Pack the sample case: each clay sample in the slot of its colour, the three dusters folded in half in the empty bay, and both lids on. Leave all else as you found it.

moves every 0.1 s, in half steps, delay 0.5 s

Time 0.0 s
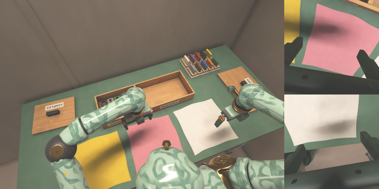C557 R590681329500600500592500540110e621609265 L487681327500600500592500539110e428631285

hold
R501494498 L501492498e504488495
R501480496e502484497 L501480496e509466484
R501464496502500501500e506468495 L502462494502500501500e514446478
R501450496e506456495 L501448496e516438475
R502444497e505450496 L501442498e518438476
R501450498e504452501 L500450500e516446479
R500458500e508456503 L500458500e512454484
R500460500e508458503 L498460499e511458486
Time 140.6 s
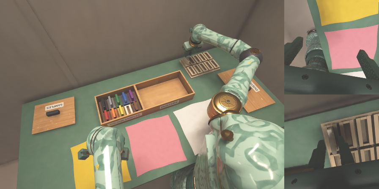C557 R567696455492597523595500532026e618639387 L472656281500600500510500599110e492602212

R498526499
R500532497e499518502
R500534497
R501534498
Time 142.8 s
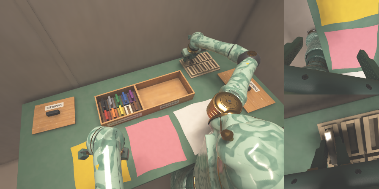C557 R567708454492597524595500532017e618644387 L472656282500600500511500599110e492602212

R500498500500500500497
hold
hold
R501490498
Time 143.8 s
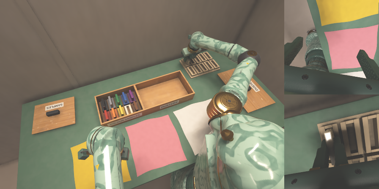C557 R567707454492597524595500532012e618643387 L472656282500600500511500599110e492602212

R464426468e498468499
R444452448e493468502
R429480432e488474506
R422496424e483482510
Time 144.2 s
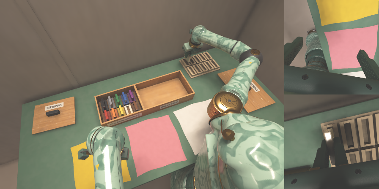C557 R568696454492597524595500532012e619641386 L472656282500600500511500599110e492602212

R420500423e476486515
R420500423e471486519
R420500423e463488523
R420500423e455492527
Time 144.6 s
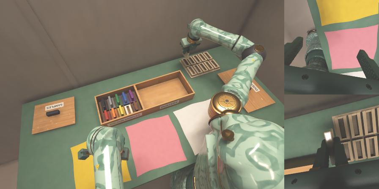C557 R559684446492597524595500532012e619634386 L472656281500600500510500599110e492602212

R419500425e449496529
R419498425e440498530
R420498423e432506531
R422498424e425514531
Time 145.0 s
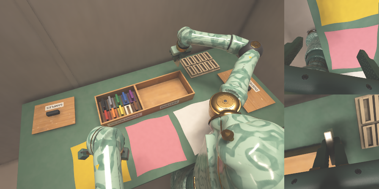C557 R542684430492597524595500532012e614630389 L472656282500600500510500599110e492602212

R422498424e413522530
R420498423502500501500e407534528
R419498425
R419498425
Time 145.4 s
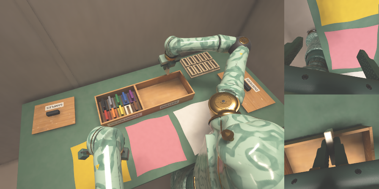C557 R525684414492597523595500532012e603629395 L472656282500600500511500599110e492602212

R422500424
R422500424
R419498425
R420496423e385524474
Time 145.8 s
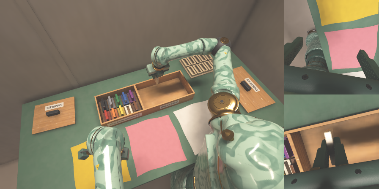C557 R508684397492597524595500532012e585634401 L472656282500600500510500599110e492602212

R422498424e395498470
R425508427e409486468
R432520434500498503500e423492465
R456542455
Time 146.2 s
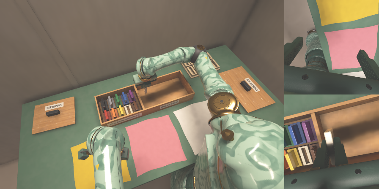C557 R491684381493597523595499532012e561645402 L472656282500600500511500599110e492602212

R480562477
R495564494
R500554500
R502538501
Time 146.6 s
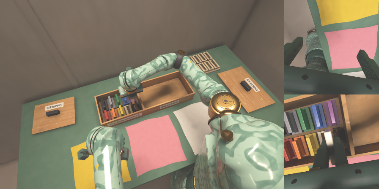C557 R475685366493597524595499532012e538647395 L471656281500600500511500599110e492602212

R503526500
R503512500
R503504500
hold
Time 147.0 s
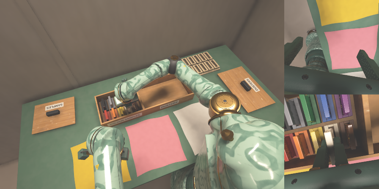C557 R470697361492597524595500533012e532651391 L471656282500600500511500599110e492602212

hold
R502504501
R502508501500502500500
R501510498
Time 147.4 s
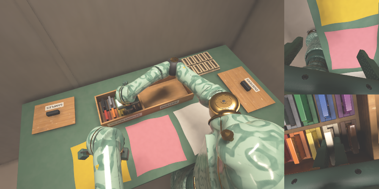C557 R470702361492597524594500533012e533654391 L472656281500600500510500599110e492602212

R501510498
R501510498
R502512501
R501514498
R501514498
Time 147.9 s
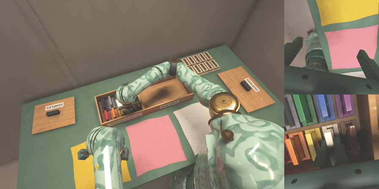C557 R470703361492597524595500532012e533655391 L472656281500600500510500599110e492602212

R501512498
R503510500
hold
R500500500
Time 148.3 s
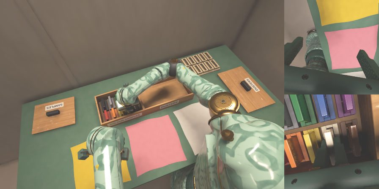C557 R470706361492597524595500532012e533656391 L472656281500600500510500599110e492602212

hold
hold
R501498498500500500507
hold
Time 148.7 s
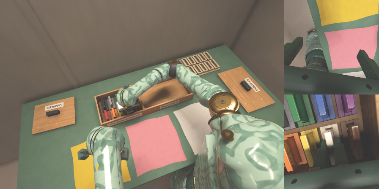C557 R471709361492597524595500532012e533658391 L472656282500600500511500599110e492602212

hold
hold
hold
hold
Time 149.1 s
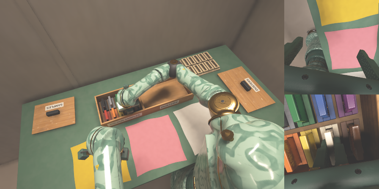C557 R470709361492597524595500532012e533658391 L472656281500600500510500599110e492602212

R502494501
R502486501
R500478500
R501472498
R501464498
R502458501
R502452501
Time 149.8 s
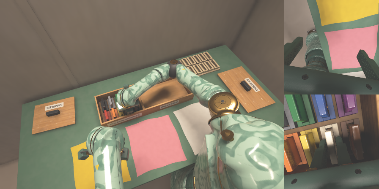C557 R470709361492597524595500532019e533657391 L472656281500600500510500599110e492602212

R502450501
R503450500
R504450501498496499531
R510452500495484496500
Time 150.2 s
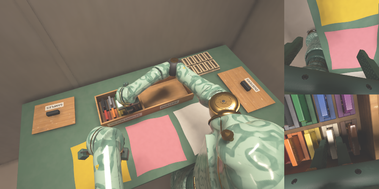C557 R470703361492597524595500532019e533655391 L471656281500600500510500599110e492602212

R514454501492474494500
R523458502492468491500
R530460503492466491500e525492514
R538466503490466490500
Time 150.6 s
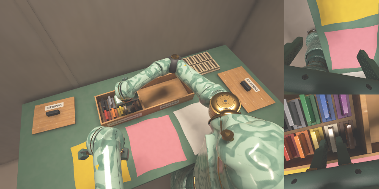C557 R471693361492597523595500532019e532649392 L472656281500600500510500599110e492602212

R541472505490466490500
R542472507489466492500
R542474507490466493500
R541476505492470491500
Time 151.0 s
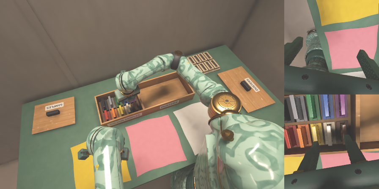C557 R474683362492598517588499547050e535645394 L472656281500600500511500599110e492602212

R536478505492472491500
R529480504492478494500
R525484504495482496500
R519490502498486496500
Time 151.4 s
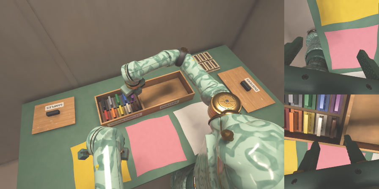C557 R482676363495599508573498568050e542643397 L472656281500600500511500599110e492602212

R512494501498492496500
R504496501
hold
R501498498500500500500
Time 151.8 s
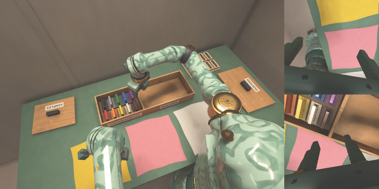C557 R489672364498600501557500582050e548641399 L472656281500600500510500599110e492602212

hold
hold
R503490500e506484499 L503488500e504488501
R503474500e510462500 L503472500e512472501
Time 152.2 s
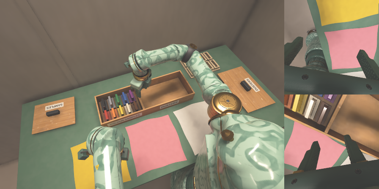C557 R492670364500600500552500586050e550641400 L472656281500600500510500599110e492602212

R504456501e511446498 L506456499e516460502
R506446499e508442496 L506448499e518456503
R501444498e508440496 L501446498e515456504
R500448500e506442495 L501448498e515458504
R500454500e506450495 L500456500e512462504
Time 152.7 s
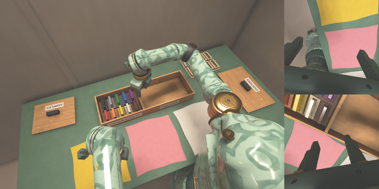C557 R492669364500600500552500586050e550639399 L471654282500600500510500599110e492601212

R501458498e506452495 L500460500500500503500e510464503
R500462500e507452498 L500462500e509466502
R500462500e505454496 L500462500500500500500e509468504
R500464500e505456496 L500466500e506472505
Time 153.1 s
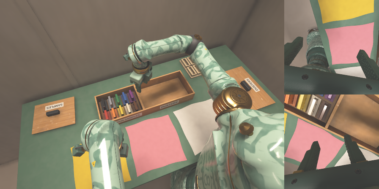C557 R492658364500600500552500586050e552627399 L472643281500600500511500599110e496592213

R500476500e505460496 L498478499e503476502
R498492499e504476498 Le499488502
hold
R500500500
